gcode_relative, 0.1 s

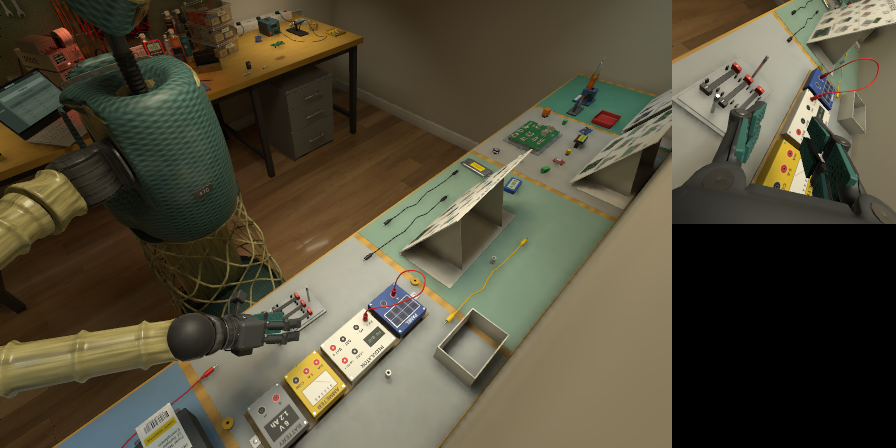R 640 -92 132, 18 73 -65, 89 15 42, 56. Base. Camera 1012 -269 893, -49 48 -73, 73 68 -3

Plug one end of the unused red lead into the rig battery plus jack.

G91 G1 X-11.1 Y-20.8 Z-2.3 A2.1 B2.0 C-2.4 S55.8
